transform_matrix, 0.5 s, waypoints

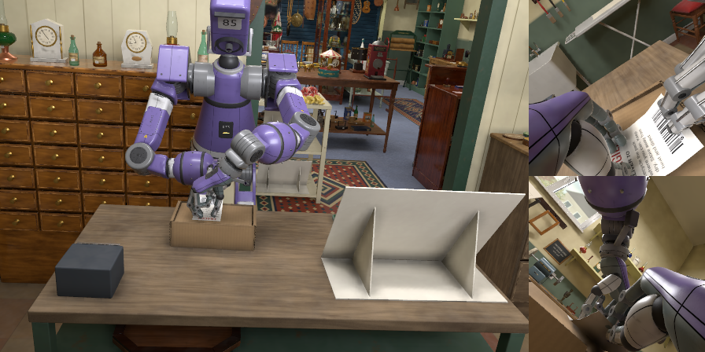R 488 -27 105, 82 -29 -50, 52 1 85, 0, tips 15 43 124, 24 54 125, 7 53 125, -10 43 56. L 573 -36 90, -3 2 -100, -4 100 2, 19, tips 15 -29 124, 24 -64 125, 6 -63 124, -10 -40 66. Base. Camera 1776 22 630, -94 7 -33, 5 100 7
right matrix: 0.245 0.521 0.818 0.488 0.957 0.007 -0.291 -0.027 -0.157 0.854 -0.496 0.105; gripper: 0.000; thumb: 0.015 0.043 0.124; index: 0.024 0.054 0.125; middle: 0.007 0.053 0.125; ring: -0.010 0.043 0.056
left matrix: -0.998 -0.044 -0.035 0.573 -0.045 0.999 0.019 -0.036 0.034 0.021 -0.999 0.090; gripper: 0.019; thumb: 0.015 -0.029 0.124; index: 0.024 -0.064 0.125; middle: 0.006 -0.063 0.124; ring: -0.010 -0.040 0.066
base: 0.000 0.000 0.000

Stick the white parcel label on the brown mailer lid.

right matrix: 0.245 0.521 0.818 0.489 0.957 0.007 -0.290 -0.027 -0.157 0.853 -0.497 0.106; thumb: 0.015 0.049 0.122; index: 0.023 0.050 0.124; middle: 0.006 0.050 0.123
left matrix: -0.998 -0.044 -0.037 0.573 -0.045 0.999 0.022 -0.035 0.036 0.024 -0.999 0.084; gripper: 0.020; thumb: 0.015 -0.030 0.124; index: 0.024 -0.065 0.125; middle: 0.007 -0.066 0.126
